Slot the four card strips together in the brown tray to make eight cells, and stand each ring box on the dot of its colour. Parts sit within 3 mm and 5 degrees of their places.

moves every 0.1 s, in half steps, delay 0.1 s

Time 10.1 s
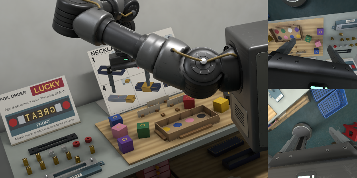C524 R677627597500600500599500511110e714546548 L475649582500600500401500490110e449565529

hold
R500494500 L500494500
R500480500e500480500 L500480500e500482500
R500464500e500464500 L500464500e500464500
R501456498e500456500 L500456500e500456500
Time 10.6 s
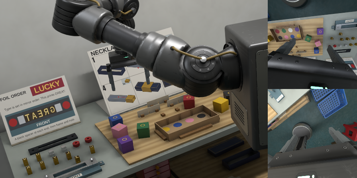C524 R676622597500600500599500511110e713542548 L475645582500600500401500490110e449561529

R501460498e502460501 L499460497e500458500
R500472500e502470501 L500472500e500470500
L500490500
hold
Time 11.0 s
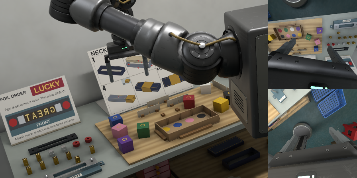C524 R677617597500600500599500511110e714536548 L475639582500600500401500490110e449555529

hold
hold
hold
B501500497
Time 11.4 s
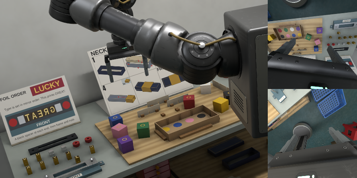C524 R677617597500600500599500511110e714536548 L475639582500600500401500490110e449555529

B507500485
B516500467
R504504505 L503502506 B523499451
R507506508 L507502512 B527499442
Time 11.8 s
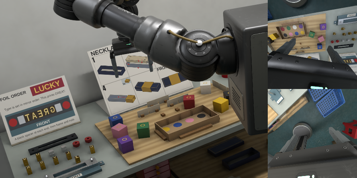C524 R683616595501600501600499504110e716536545 L481639593500600501400500496110e451555539

B528498440
B526499446
B519499459
R495496495 L496498493 B510500478
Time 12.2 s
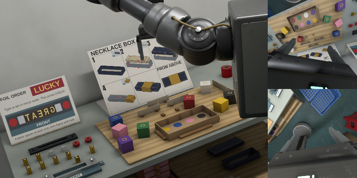C524 R705617590500600500599500486110e728536532 L505639625500600500401500514110e466555579

L492498492
R493496496 L492498492
hold
hold
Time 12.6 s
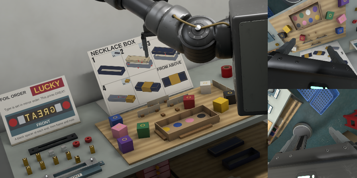C524 R705616588500600500599500485110e728536531 L506639626500600500401500516110e467555581

hold
hold
hold
hold
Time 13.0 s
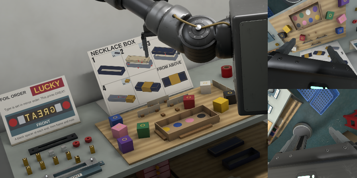C524 R705617589500600500599500485110e728536532 L506639626500600500401500515110e467555581

hold
hold
E502501
E519511
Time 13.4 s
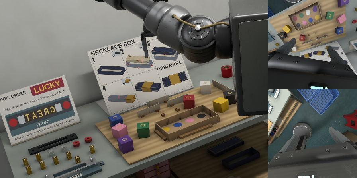C524 R705617589500600500599500485110e728536532 L506639626500600500401500515110e467555581

E545527
E569541
E575545
E558534
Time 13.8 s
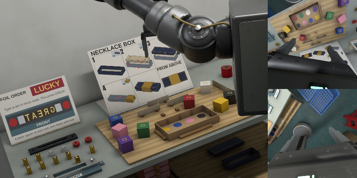C524 R705617589500600500599500485110e728536532 L506639626500600500401500515110e467555581

hold
hold
hold
hold
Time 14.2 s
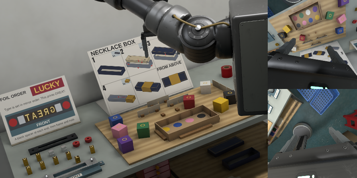C524 R705617589500600500599500485110e728536532 L506639626500600500401500515110e467555581

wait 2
L513508509500504500460
L527516520500510500460
L544526534500528500460
L558532543500548500460
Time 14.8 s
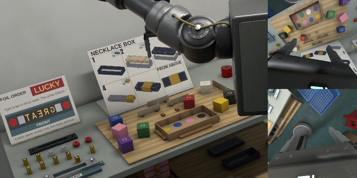C524 R705617589500600500599500485110e728536532 L510641629500600500402500521089e472556586

L561536545500562500460
L558534543500568500460
L556534542501570498466
L558534543501570498500e557522545
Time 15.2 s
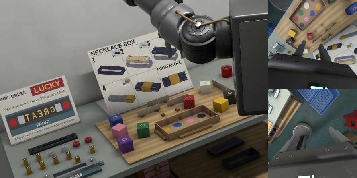C524 R705617589500600500599500485110e728536532 L521648637500600499418500557039e482557595

L558534543501570498500e561522543
L558534543502570501500e559530541
L558532543502570501500e559530537
L558534543500570500500e563532535
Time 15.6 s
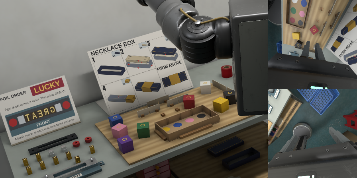C524 R705617589500600500599500485110e728536532 L535656647500600500462500593019e498564606

L556534542501570498500e566532532
L556534542501570498500e568530528
L556534542502570501500e569538526
L556536542502570501500
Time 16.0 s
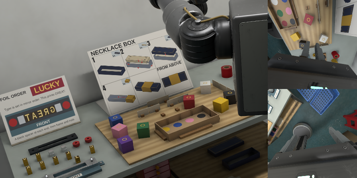C524 R705617589500600500599500485110e728536532 L547663656500600499512501599019e513571612

L554540541500570500500e576540519
L553542540501570498500e574542515
L549548538501572498500e573554513
L544554534502570501500e575564509
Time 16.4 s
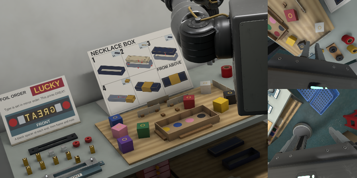C524 R705617589500600500599500485110e728536532 L559672665500600499560500580019e530581616

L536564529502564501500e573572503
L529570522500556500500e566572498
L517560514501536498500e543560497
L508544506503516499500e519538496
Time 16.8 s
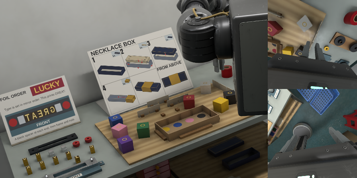C524 R705617589500600500599500485110e728536531 L565684670500600499586501550019e541592616

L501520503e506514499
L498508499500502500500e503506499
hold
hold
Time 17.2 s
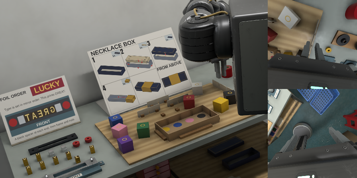C524 R705617589500600500599500485110e728536532 L566690670500600500590500543019e545598615

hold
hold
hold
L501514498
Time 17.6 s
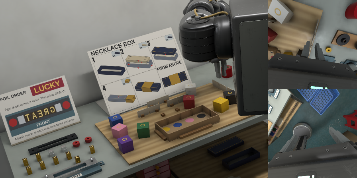C524 R705617589500600500599500485110e728536532 L566689671500600500590500543019e545598615

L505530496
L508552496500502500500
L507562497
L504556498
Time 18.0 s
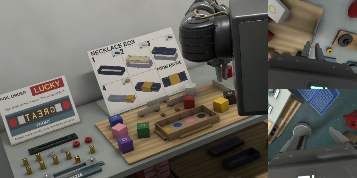C524 R705617589500600500599500485110e728536532 L567697670500600500590500543019e548606614

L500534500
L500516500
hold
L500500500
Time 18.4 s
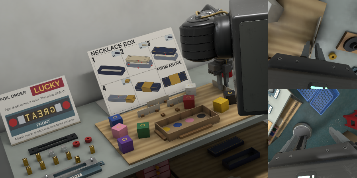C524 R705617589500600500599500485110e728536532 L568704670500600500590500543019e550610613

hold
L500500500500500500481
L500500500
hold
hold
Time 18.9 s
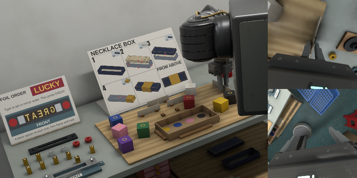C524 R705617589500600500599500485110e728536532 L568704670500600500590500543010e551610613

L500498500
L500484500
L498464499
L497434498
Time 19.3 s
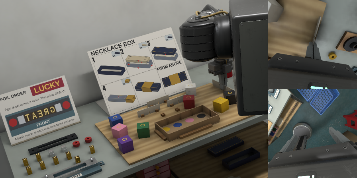C524 R705617589500600500599500485110e728536532 L568702670500600500590500543002e549607614

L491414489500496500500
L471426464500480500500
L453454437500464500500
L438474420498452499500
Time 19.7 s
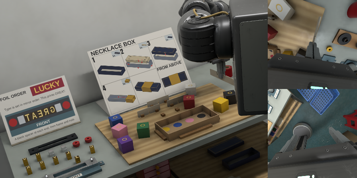C524 R706617589500600500599500485110e728536532 L564687665500600501586500551002e529593616

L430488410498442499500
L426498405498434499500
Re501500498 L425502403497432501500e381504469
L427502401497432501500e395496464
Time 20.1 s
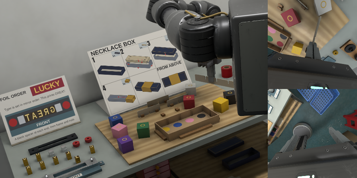C524 R705617589500600500599500485110e728536532 L549685647500600501557499582002e502592612

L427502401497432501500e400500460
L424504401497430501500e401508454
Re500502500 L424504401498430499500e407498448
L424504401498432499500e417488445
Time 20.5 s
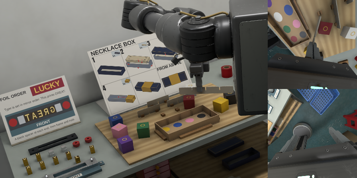C524 R705617589500600500599500485110e728536532 L536685629500600501518499598002e486592605

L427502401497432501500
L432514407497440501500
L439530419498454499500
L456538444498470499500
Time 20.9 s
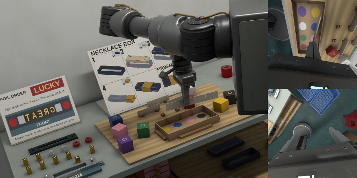C524 R705617589500600500599500485110e728536532 L519687607500600501467499594002e465593590

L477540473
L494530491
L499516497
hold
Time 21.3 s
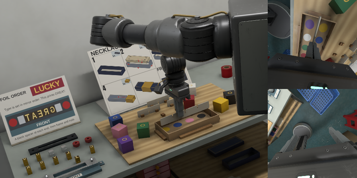C524 R705617589500600500599500485110e728536532 L514694602500600500458500591002e462597587

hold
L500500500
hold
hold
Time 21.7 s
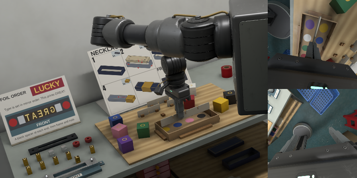C524 R705617589500600500599500485110e728536532 L514694602500600500458500591002e462597587

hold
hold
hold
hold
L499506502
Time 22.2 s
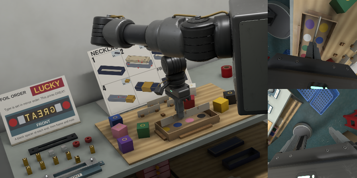C524 R705617589500600500599500485110e728536532 L514694602500600500458500591002e462597587

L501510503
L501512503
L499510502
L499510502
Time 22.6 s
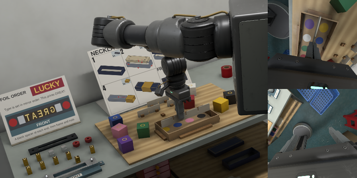C524 R705617589500600500599500485110e728536532 L514696602500600500458500591002e463598588

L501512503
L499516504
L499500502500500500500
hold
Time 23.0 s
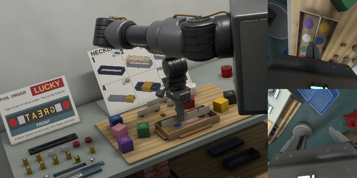C524 R705617589500600500599500485110e728536532 L514698603499600500458500591002e464599588

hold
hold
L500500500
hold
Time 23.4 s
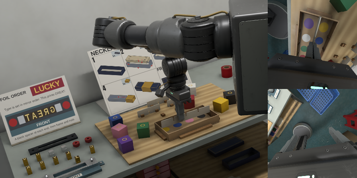C524 R705617589500600500599500485110e728536532 L514697603499600500458500591002e463599588

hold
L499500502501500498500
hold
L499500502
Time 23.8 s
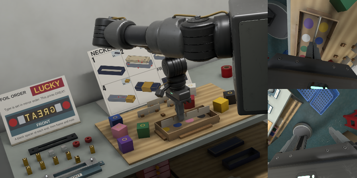C524 R705617589500600500599500485110e728536532 L514697603500600500458500591002e463599588

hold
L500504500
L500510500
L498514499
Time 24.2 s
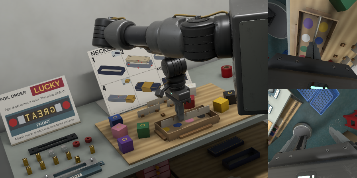C524 R705617589500600500599500485110e728536532 L514698603500600500458500591002e463600588

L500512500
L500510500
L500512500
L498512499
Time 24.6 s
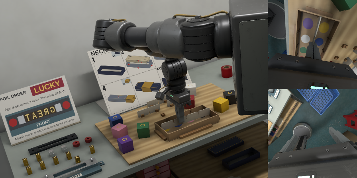C524 R705617589500600500599500485110e728536532 L514700603500600500458500591002e463601588

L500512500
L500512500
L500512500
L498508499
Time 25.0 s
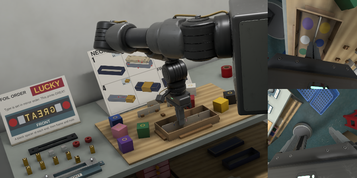C524 R705617589500600500599500485110e728536532 L514702603501600500458500591002e464602588

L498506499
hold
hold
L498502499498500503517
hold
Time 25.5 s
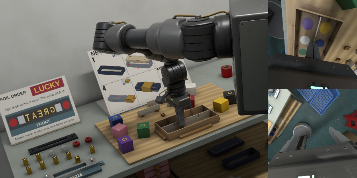C524 R705617589500600500599500485110e728536532 L514703603501600501458500591002e463603588

hold
hold
hold
L500492500
